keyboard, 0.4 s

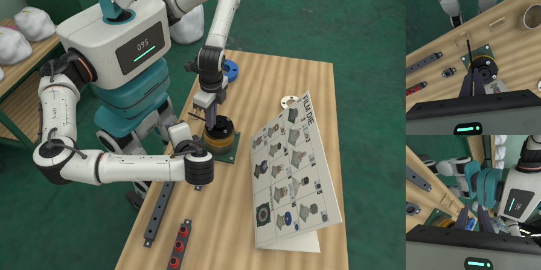R -112 591 474, -36 50 79, -21 -86 45, 26. L 11 663 568, 0 100 0, 53 0 85, 5. Base. Camera 824, -2 79 61, 100 3 0

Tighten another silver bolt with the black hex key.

L> a2 s2 e51 x5
